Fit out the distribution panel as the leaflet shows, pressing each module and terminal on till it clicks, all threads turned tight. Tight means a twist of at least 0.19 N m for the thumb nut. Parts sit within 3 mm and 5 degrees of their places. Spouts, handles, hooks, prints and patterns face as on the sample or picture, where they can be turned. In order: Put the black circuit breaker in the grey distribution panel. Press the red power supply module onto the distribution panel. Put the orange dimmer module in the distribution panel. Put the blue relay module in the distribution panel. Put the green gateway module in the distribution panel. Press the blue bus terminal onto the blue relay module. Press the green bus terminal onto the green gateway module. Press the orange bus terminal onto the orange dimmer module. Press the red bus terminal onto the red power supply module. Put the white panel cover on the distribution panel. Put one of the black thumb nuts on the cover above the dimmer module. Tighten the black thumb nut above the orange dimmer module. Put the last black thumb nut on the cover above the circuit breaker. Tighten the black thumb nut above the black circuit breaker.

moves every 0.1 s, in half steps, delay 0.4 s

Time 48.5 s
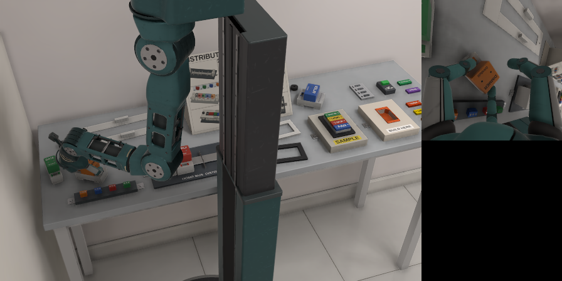C540 R397776555519574564594467511067t500458652i536521653m464521652e464722495

Rt500506500i496498500m504498500
Rt500504499i494497499m506497499
Rt500501500i498499500m501499500
Rt500505500i496497500m504498500
Rt500504500i496498500m499500500
Rt500501500i498499500m502499500
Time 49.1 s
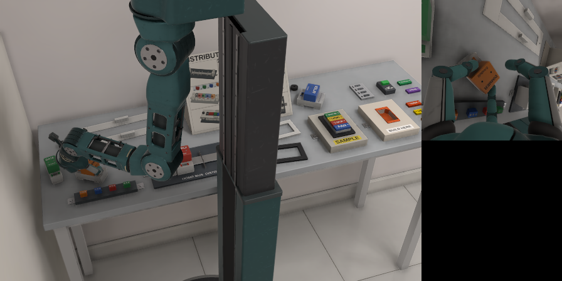C540 R397776555519574564594467511054t500464652i530518652m469518652e464722495

Rt500503499i495497498m506496498
Rt500506498i492495497m511494497
Rt500508497i491495496m512494496
Rt500510497i492496497m512493496
hold
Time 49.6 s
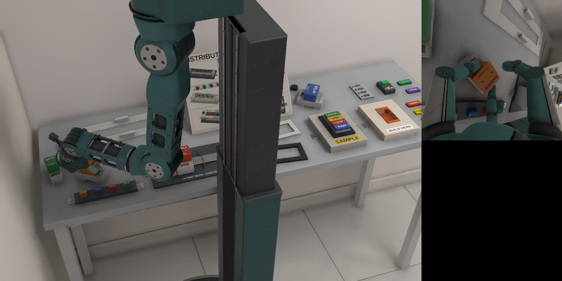C540 R397776555519574564594467511051t500466653i527516652m469518652e464722495

Ri498499500
hold
R500498500
R500486500
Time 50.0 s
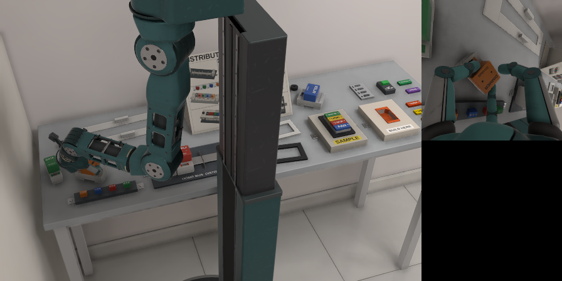C540 R397776555519574564594467511042t500467652i518510648m471517652e464722495

R500470500
R500448500
R500432500
R500424500
R500428500
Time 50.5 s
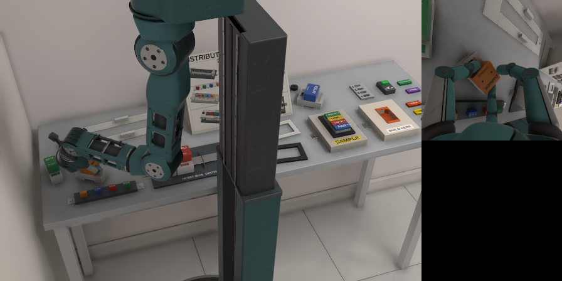C540 R397774555519574564594467511041t500467652i517510649m471517652e464722495

R500444500
R500462500
R500482500
hold
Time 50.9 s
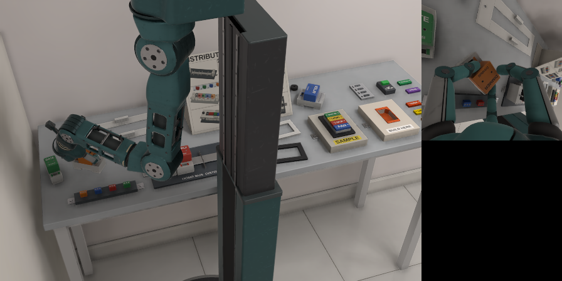C540 R397760555519574564594467511041t500467652i517510649m471517652e463722496

hold
hold
B495500500
B486500500
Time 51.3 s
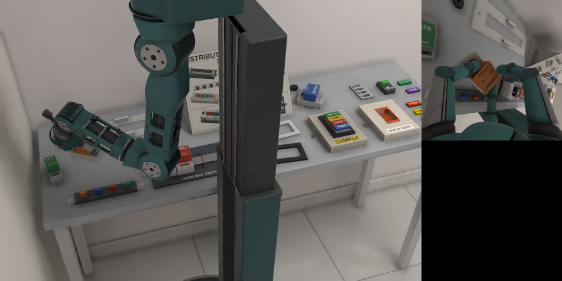C540 R397754555519574564594467511041t500467652i517510649m471517652e462722496

B475500499
R508496501 B464500498
B455500498
B447500498
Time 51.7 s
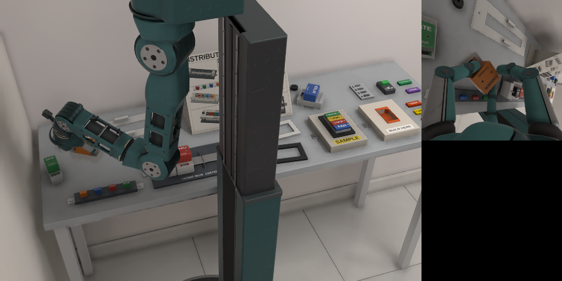C540 R398754556519574564594466511041t500467652i517510649m471517652e464722497

B440500498
B434500497
B430500497
B428500497
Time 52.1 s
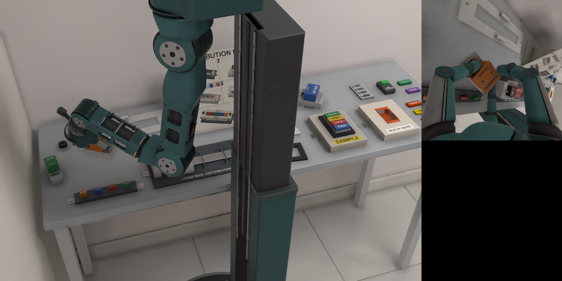C540 R413754560519574564594466510041t500467652i517510649m471517652e480722502

B428500497
B428500497
B431500497
B435500497
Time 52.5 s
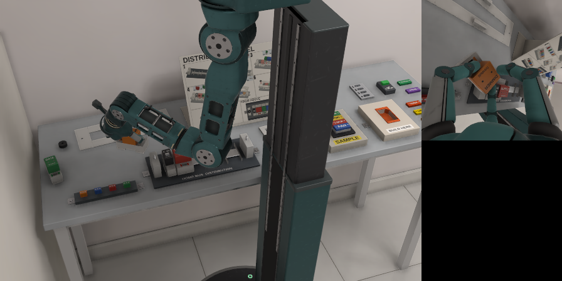C540 R439754569520574564594466510041t500467652i517510649m471517652e507722510

B441500497
B447500498
B455500498
B466500499
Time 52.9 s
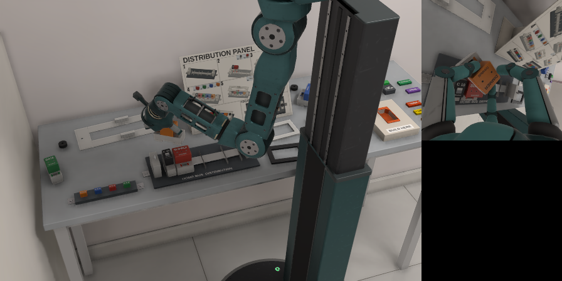C540 R468754578520574564594467509041t500467652i517510649m471517652e534722518

B476500499
B486500500
hold
hold
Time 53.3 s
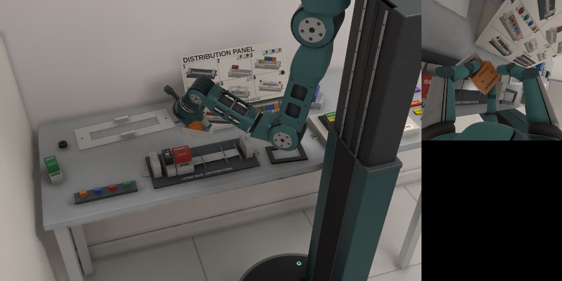C540 R489754584520574564594467509041t500467652i517510649m471517652e553722524

hold
hold
hold
hold
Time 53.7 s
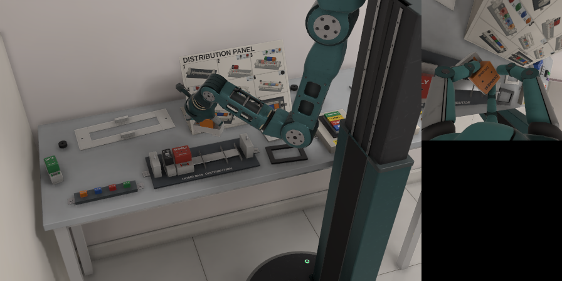C540 R493754586521574564594467508041t500467652i517510649m471517652e556722525

R490500505498488498500
R477502508498472496500
R465502515496456496500
R457502519496444496500
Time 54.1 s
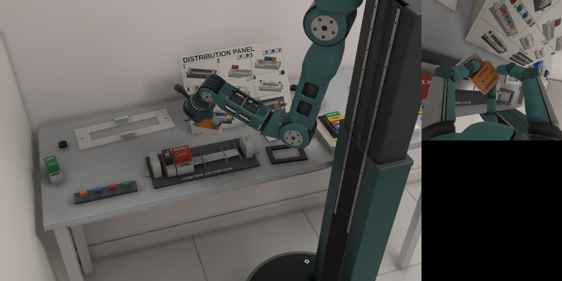C540 R493754586521574564594467508041t500467652i517510649m471517652e556722525

R453500522496438496500
R453498522496436496500
R455498521496436498500
R453498522496436500500
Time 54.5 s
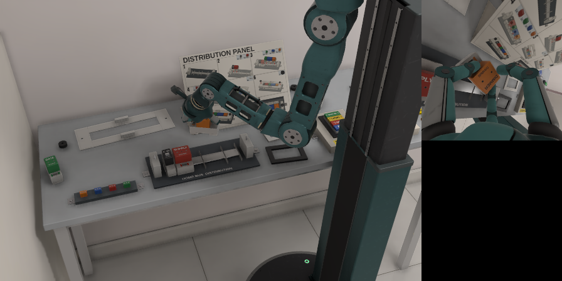C540 R487754588508575565589465530041t500467652i517510649m471517652e555722527

R453500522498436500500
R453498522498436500500
R455500521498436502500
R456498523498436504500
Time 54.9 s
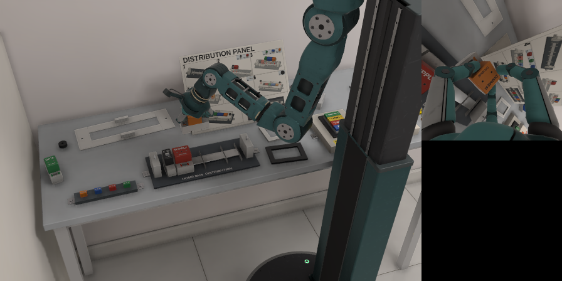C540 R477754592481577560566465566041t500467652i517510649m471517652e551721532

R455500521498436504500
R453500518498438506500
R454508507498444504500
R458518503498452504500
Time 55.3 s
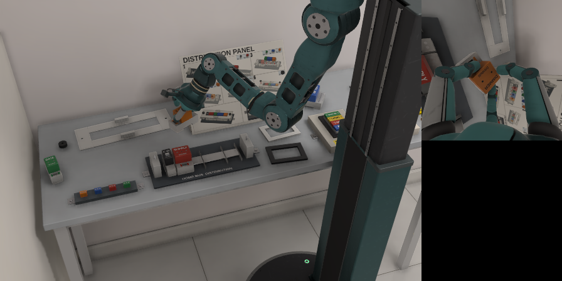C540 R467755596456578545531466589041t500467652i517510649m471517652e544717543

R474534498500470502500
R490548499
R502558496
R502556498500500500500
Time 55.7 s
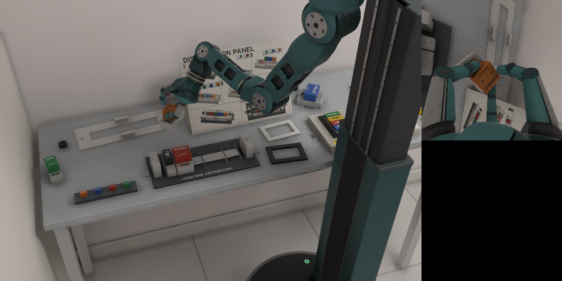C540 R457756598439576522493468594041t500467652i517510649m471517652e535709555

R502546500
R500534502
R500518500
R500508498
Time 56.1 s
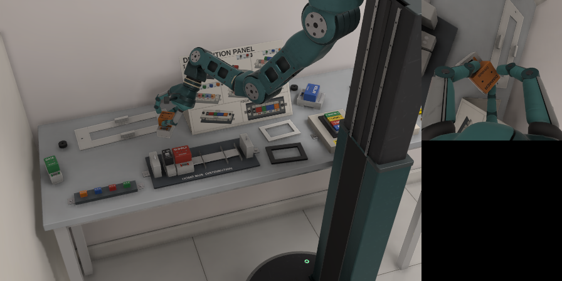C540 R455766598437576516485468593041t500467652i517510649m471517652e533707557

hold
hold
R500504500
R500512500
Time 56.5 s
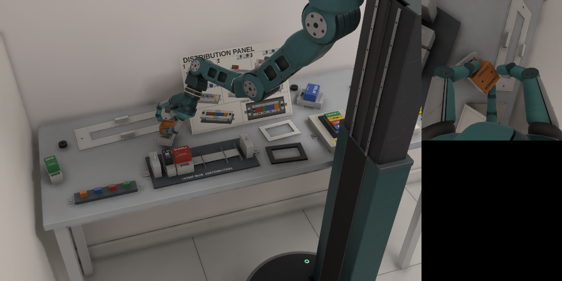C540 R455772598437576516485468593041t500467652i517510649m471517652e532706558

R500518500
R498516500
hold
hold
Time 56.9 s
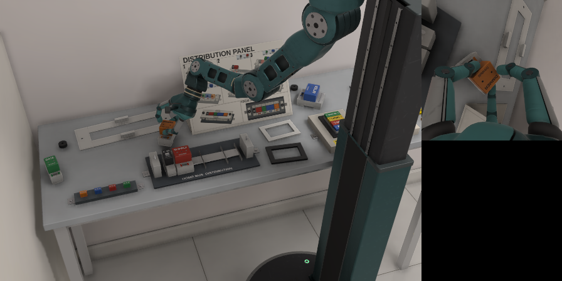C540 R455773598437576516485468593041t500467652i517510649m471517652e532706558

hold
R502500500t500505499m506497499
Rt500500501m501500500
Rt500499500i501501500m499500500
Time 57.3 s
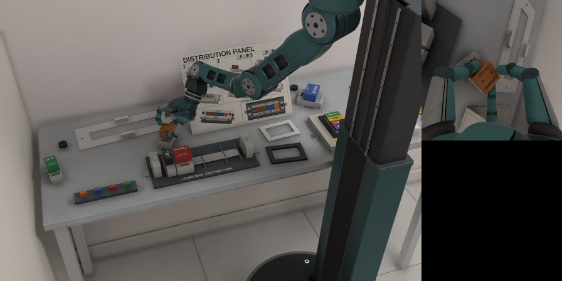C540 R455775598437576516485468593041t500467652i517510649m471517652e531705559

R500500500t500499499i502501500m499501499
Rt500498499i503502500m498501499
Rt500498500m498501500
Rt500492500i513507502m494504500
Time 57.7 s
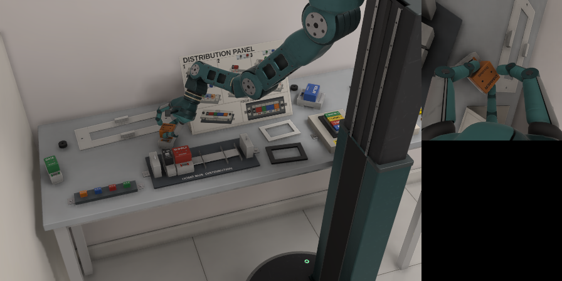C540 R455775598437576516485468593043t500465653i517510649m470518652e531705559

Rt500494500i515509503m495503501
Rt500496500i514508503m497502500
hold
R500492500i504502501
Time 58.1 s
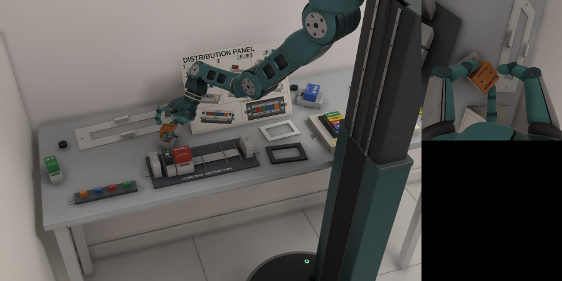C540 R455775598437576516485468593051t500462652i521512649m467519652e531705559

R500476500
R500458500498504500500i502501500
R500444498494510500500
R500450498486522503500
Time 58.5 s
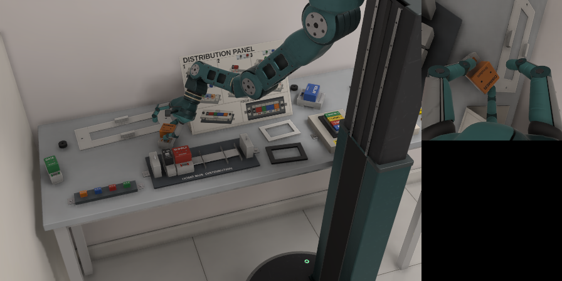C540 R455775598437576516485468593066t500458652i535520652m464521652e531705559

R498470500476540504500
R498488500468552504500
R498494500466556505500
R498494500466556505500
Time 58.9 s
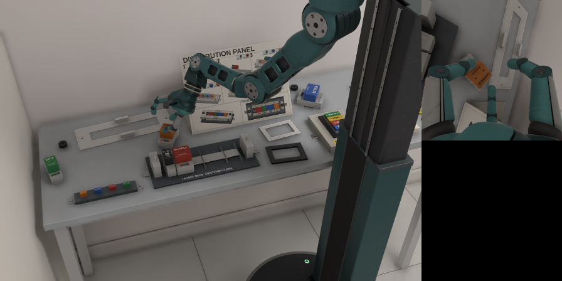C540 R455765598438576518493472596067t500458652i536521652m464521652e534708556

R500496498464556505500
R500496498464554507500
R500498500464554507500
R498498502464554507500
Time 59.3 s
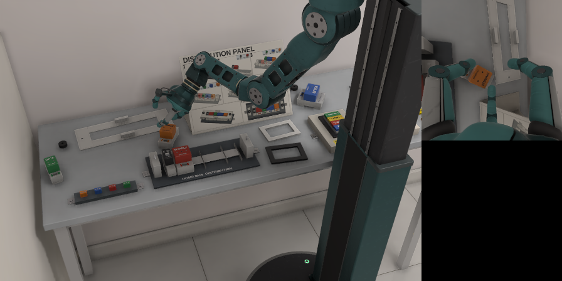C540 R454763598443579523530494595067t500458652i537521652m464521652e537710553

R498500500462554507500
R498500500463554509500
R500502500463552511500
R500504500463552511500
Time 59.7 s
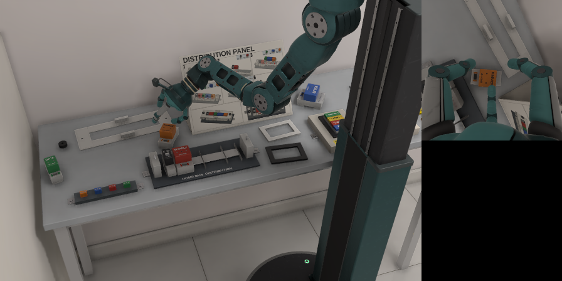C540 R454763598448583523563519575067t500458652i537521652m464521652e540713550

R500506500463552511500
R500506500463552513500
R500508500463552515500
R500510500465548513500
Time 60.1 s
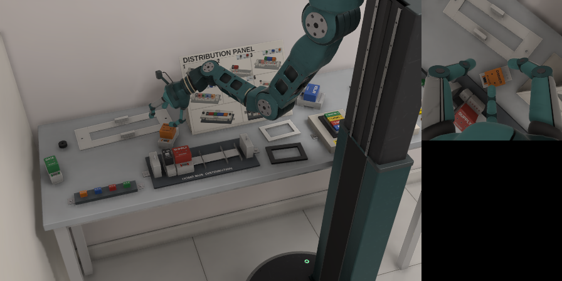C540 R454763598451585519583540539067t500458652i537521652m464521652e542715546

R502508500469540512500
R502506500479528510500
hold
hold
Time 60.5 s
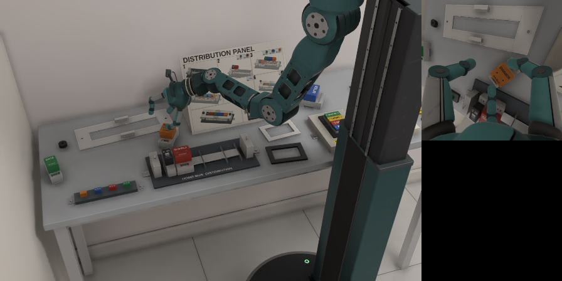C540 R454765598449585515585552496067t500458652i537521652m464521652e545717542

hold
R500512500500502500500
R500522500
R500528500
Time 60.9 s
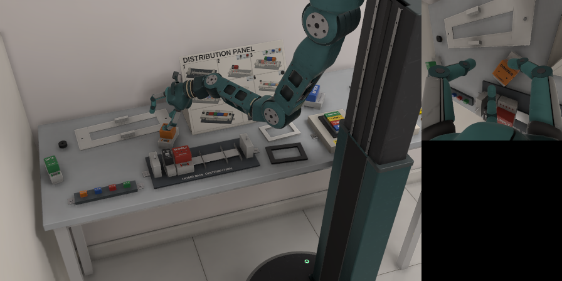C540 R454766598447584513581555480067t500458652i537521652m464521652e546718541

R500528500502500498500
R502528500
R502526500
R500524500
R500520500
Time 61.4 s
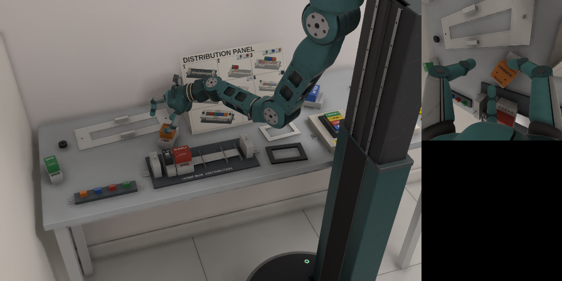C540 R454770598447584513581555479067t500458652i537521652m464521652e545717542

hold
R500504500
hold
hold
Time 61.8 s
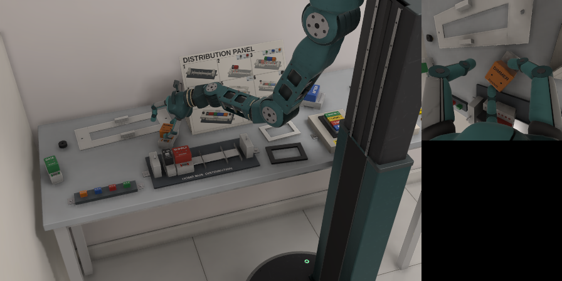C540 R454775598448584514582554479067t500458652i537521652m464521652e544717542

Rt500502500i498499500m502499500
Rt500508500i493496500m507496500
Rt500501500i499499500m501499500
Rt500504499i494497499m506497499
Rt500503500i498499500m502499500
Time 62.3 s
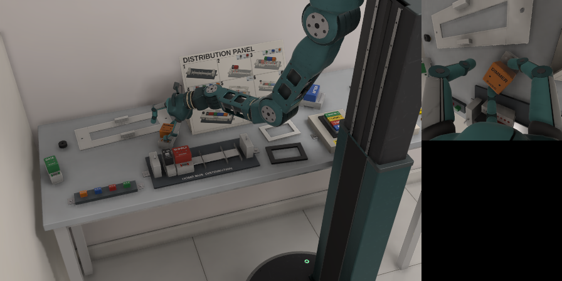C540 R454776598448584514582554480067t500458652i536521652m464521652e544717543

Ri496498500m503498500
Rt500503501i497498501m503498501
Rt500501500i500500501m499500500
Rt500502499i496498499m504498499
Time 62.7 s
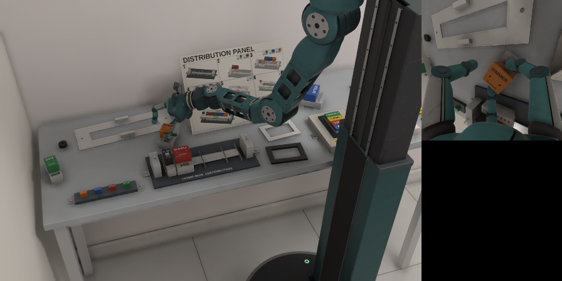C540 R454776598448584514582554480056t500463652i531518652m469518652e544717543

Rt500505498i492495497m508495497
Rt500507498i489494496m511494497
hold
hold
hold
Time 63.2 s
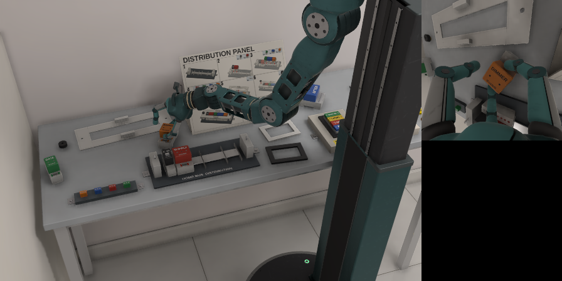C540 R454776598448584514582554480052t500467652i530517652m470518652e544717543

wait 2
R500482500
R500464500
R500440500
R502424500
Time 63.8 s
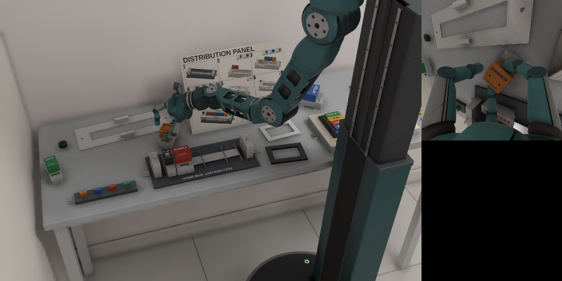C540 R454776598448584514582554480046t500473650i529517652m471517652e544717543

R510416495500498500500
R523424490498494500500
R555452480498484498500
R588484465498474498500
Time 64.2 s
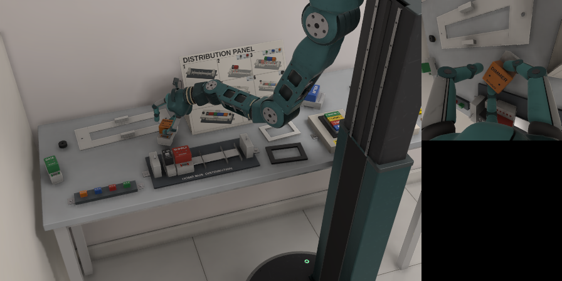C540 R454768599448584514581554480046t500473650i529517652m471517652e546718541

R605500458498470498500
R607500456498470498500
R607500458498468498500
R607502458500468500500
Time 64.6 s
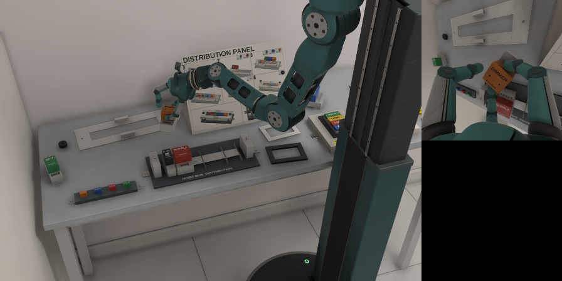C540 R462755595448585510583553485046t500473650i529517652m471517652e553720537

R605502458500468502500
R603502456500470502500
R593500461500474502500
R578498468500478502500
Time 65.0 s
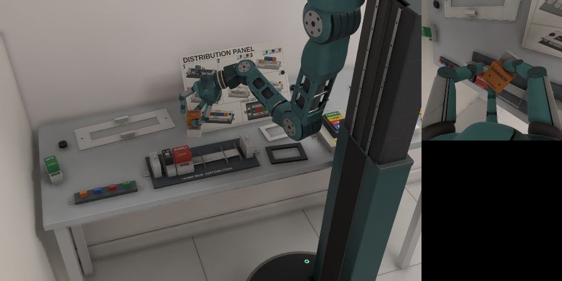C540 R484755586448585498585553503046t500473650i529517652m471517652e562722529

R551508478500486502500
R525518488500492502500
R508516495
hold
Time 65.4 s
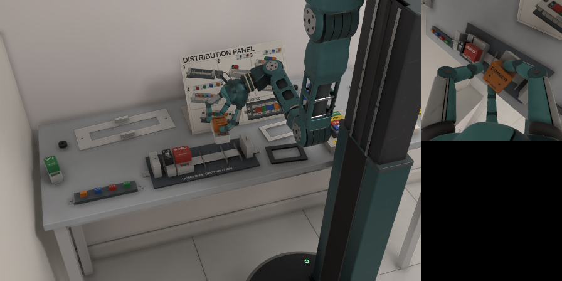C540 R504755577447584488582554519046t500473650i529517652m471517652e566723523

hold
hold
R502504502500498498500
R502508506
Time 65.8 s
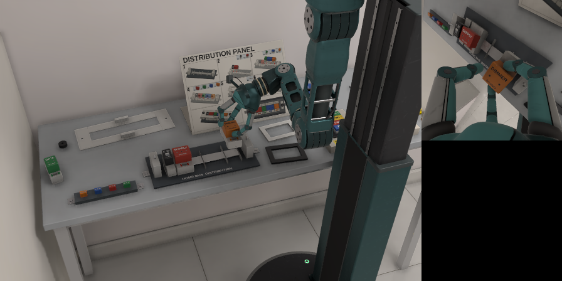C540 R509758575447584486580555524046t500473650i529517652m471517652e566723522

R502516504
R500526502
R500536500
R500540500
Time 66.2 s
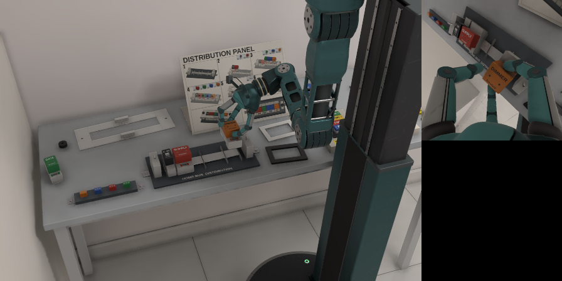C540 R509758575448584485581554524046t500473650i529517652m471517652e566723523

R502538500
R502532500
R500524500
R500518500
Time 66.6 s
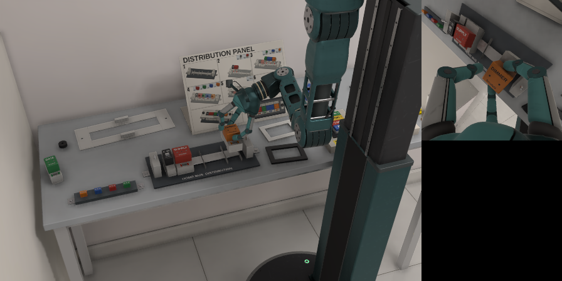C540 R509764575448584485580554524046t500473650i529517652m471517652e566723523

R500516500
R500518500
R500518500
R500518498
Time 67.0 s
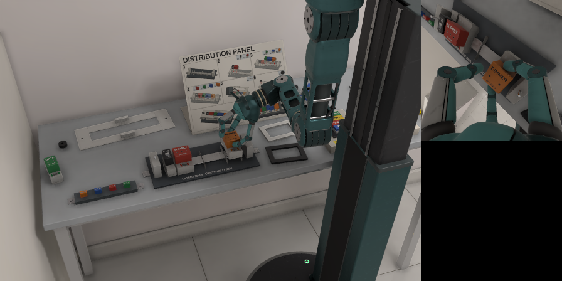C540 R510770575448584485580554524046t500473650i529517652m471517652e566723524

R500520502m510494497
R498524502
R496528502
R496530500
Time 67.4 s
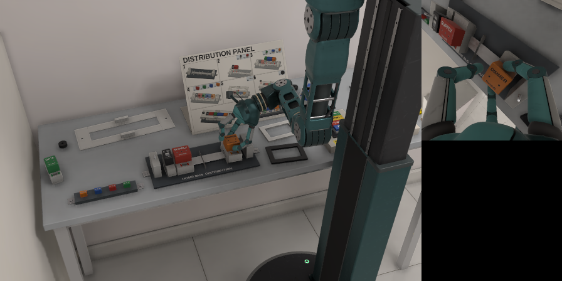C540 R510773575448584485580554524046t500473650i528516651m470517652e566723524

R500526500
R502524502
hold
hold
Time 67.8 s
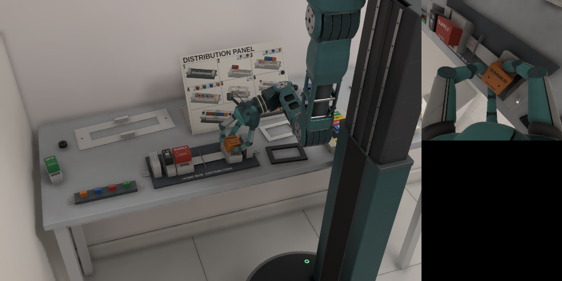C540 R509775575447584485580555524045t500473650i528516651m471517651e566723525

R502516502
R502508502
R502500502
R502494502i492495498
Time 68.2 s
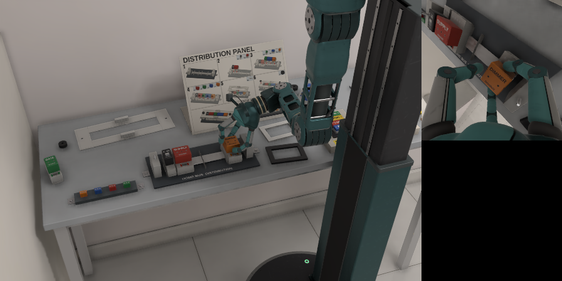C540 R509776575447584486580555525045t500473650i528516650m471517650e565723525

Rt500497501i495497499m506496499
Rt500493502i500500501m501500500
R502498502t500490502i504502501m497502501
Rt500492502i504502501
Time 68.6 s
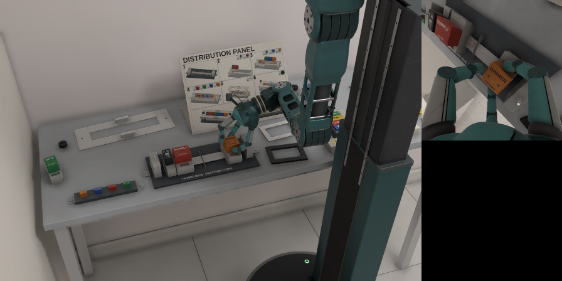C540 R509775575448584485581554524046t500473650i529516651m471517651e566723524

Ri504502500m497502500
Rt500498500i502501500m498501500
hold
R500498498
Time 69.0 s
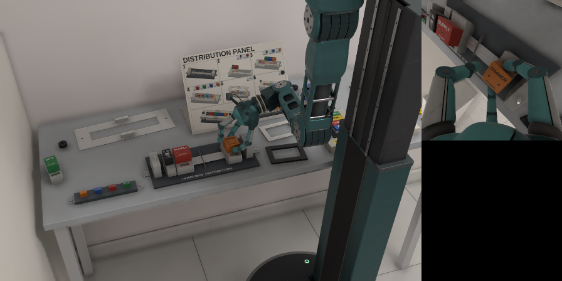C540 R510774575448584485581554524054t500465652i531518652m469518652e566723524

R500484498
R500468500502498498500t500497500i502501500m498501500
R507452510512492495500t500496500i503502500m497502500
R515446519523486490500
